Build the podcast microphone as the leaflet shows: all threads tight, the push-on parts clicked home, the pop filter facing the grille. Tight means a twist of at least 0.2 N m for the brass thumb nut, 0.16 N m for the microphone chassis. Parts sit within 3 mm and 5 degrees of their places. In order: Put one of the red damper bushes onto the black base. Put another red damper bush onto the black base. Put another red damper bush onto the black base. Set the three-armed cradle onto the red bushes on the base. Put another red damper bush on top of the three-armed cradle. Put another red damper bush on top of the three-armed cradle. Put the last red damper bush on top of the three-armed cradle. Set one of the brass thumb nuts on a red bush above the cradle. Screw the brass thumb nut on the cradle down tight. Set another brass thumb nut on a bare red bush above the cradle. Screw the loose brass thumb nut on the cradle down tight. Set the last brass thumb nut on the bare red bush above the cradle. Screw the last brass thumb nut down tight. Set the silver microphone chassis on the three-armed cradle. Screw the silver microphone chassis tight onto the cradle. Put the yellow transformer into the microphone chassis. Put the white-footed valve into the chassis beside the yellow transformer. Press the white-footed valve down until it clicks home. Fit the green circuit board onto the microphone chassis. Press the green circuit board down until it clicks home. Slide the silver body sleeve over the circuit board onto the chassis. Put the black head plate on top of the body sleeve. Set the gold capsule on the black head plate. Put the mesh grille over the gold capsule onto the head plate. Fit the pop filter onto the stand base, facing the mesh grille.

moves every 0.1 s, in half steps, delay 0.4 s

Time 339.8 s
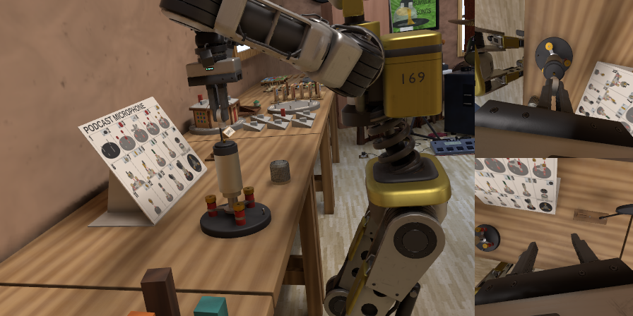C517 R486530603468595496488500599066e564511627 L485549492500600501404500528009e487487420

hold
L500508500498500501500
L500516500
L500520500498500501500
L501518498
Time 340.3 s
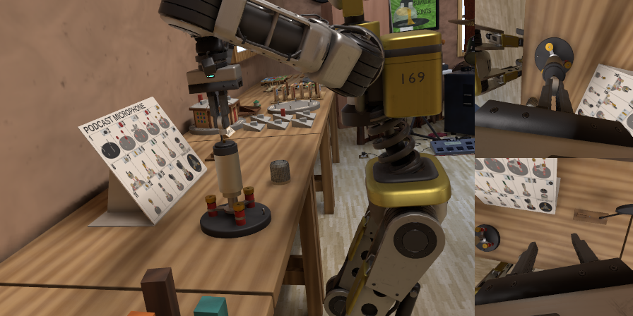C517 R486530603468595496488500599066e564511627 L485551492501600501404500527009e486488420

hold
L500504500
hold
hold
hold
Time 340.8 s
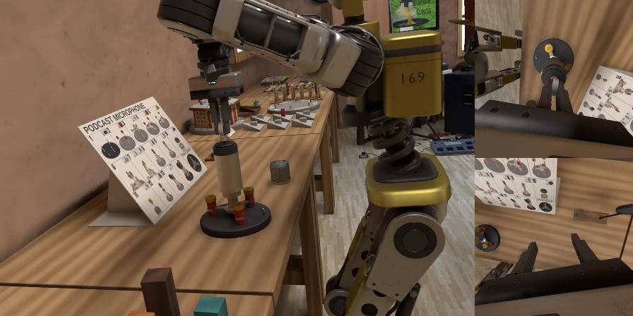C517 R486530603468595496488500599066e564511627 L485555492500600499404500527009e485489421

L500504500
L500508500
hold
L500504500
hold
hold
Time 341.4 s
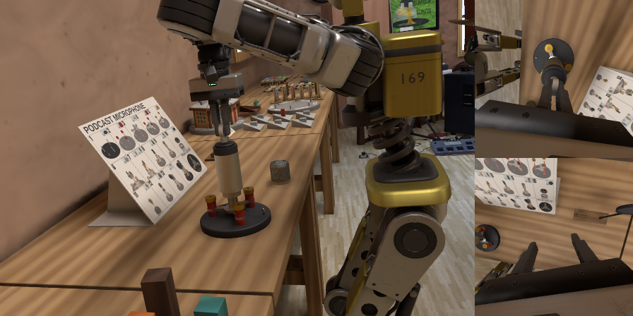C517 R486530603468595496488500599066e564511627 L485556492500600499404500526009e485490421

L500512500
L500520500
L500524500
L501526498
L501528498
L501526498
L501514498
L501504498
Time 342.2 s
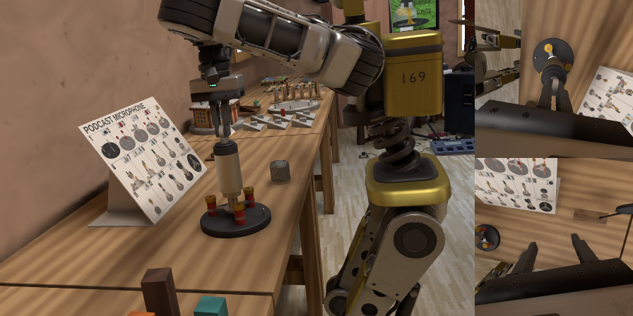C517 R486530603468595496488500599066e564511627 L485556492499600499404499526009e484490421

hold
L501502498
Le501492504
hold
hold
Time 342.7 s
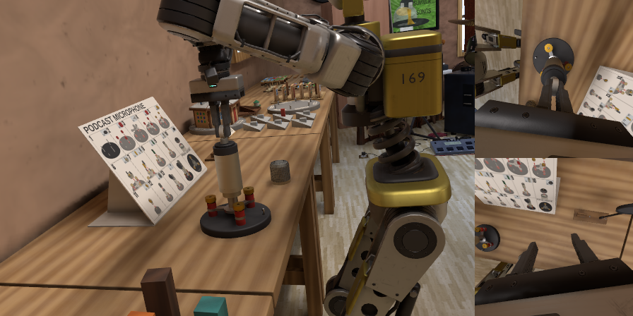C517 R486531603468595496488500599066e564511627 L485556492499600500404500526009e484490421

R501530482502494492510 L500502500498500499512
R505556460503490484500 L500498500
R512570439503486482500 L500476500
R519572426503484484500 L498450499499502502500
R532572420502488486500 L497436495498508501500
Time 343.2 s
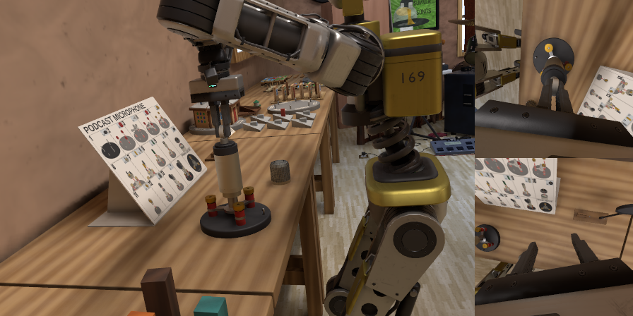C517 R486530603468595496488500599066e564511627 L485556492500600500404500526009e485489421

R542568421501496488500 L493438490496518501500
R550566423503502488500 L483450480496528501500
R555564426503506488500 L473464469493534502500
R559564427501508490500 L469474462493536504500
R560564428501510490500 L466482459493538504500e511502476
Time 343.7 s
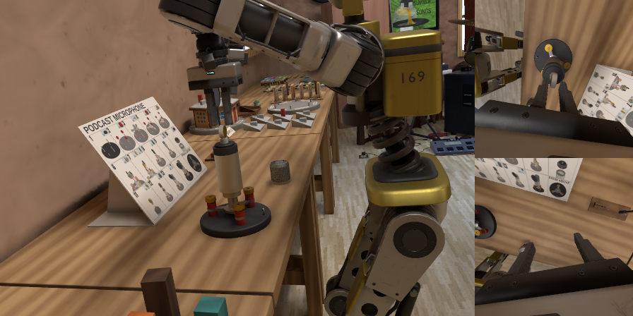C517 R490548586482598496477500597076e558514626 L485548491499600498404500529021e486486420

R562564431501510490500 L464486458492538506500
R559568434501510490500 L463490456492538506500
R553574438499510489500 L461492455494538507500
R545578446500508492500e456532481 L460492457494538507500
R528572467499506496500 L460490457494538507500
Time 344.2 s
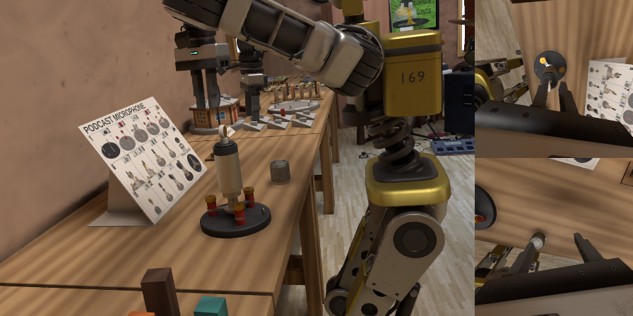C517 R504564568491600499481499598076e552518625 L479539485496600494415500553021e489486415

R512560487 L458490457494538507500
R503534497 L457490454494536507500
R500512500 L457490454496536507500e518512468
L455490456498538508500
R500500500501500498500 L455488456497538510500
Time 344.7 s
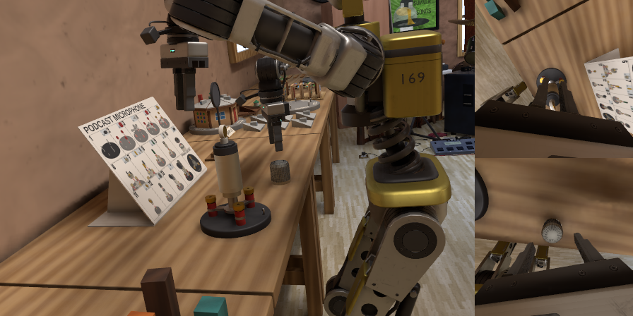C517 R518585552499600500490500599076e542526620 L468535472487599491442500582021e492491407

L454490457497538510500
L455490460498538508500
L461492464498538508500
L467492470498538508500
L472494475500538508500
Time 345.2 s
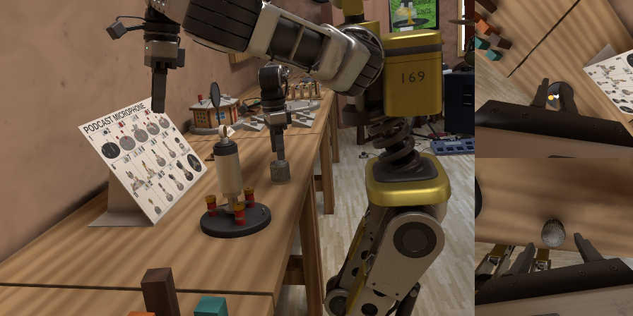C517 R518589551500600500490500600076e541528620 L456533460477597494473500596021e496495398

L478496481502536509500
L486498490500530508500
L493498496500524506500
hold
L500500500500504500500
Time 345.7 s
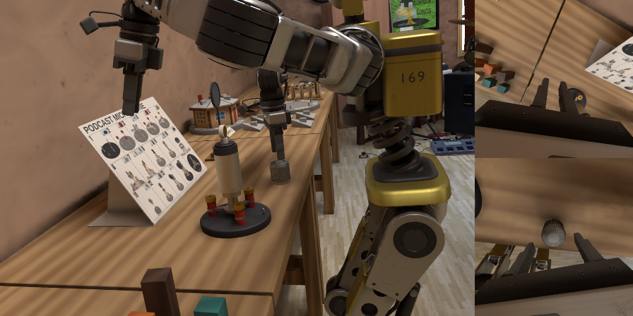C517 R518589551500600500490500600076e541528620 L446530450470595502508500600021e500501392

hold
hold
hold
hold
hold
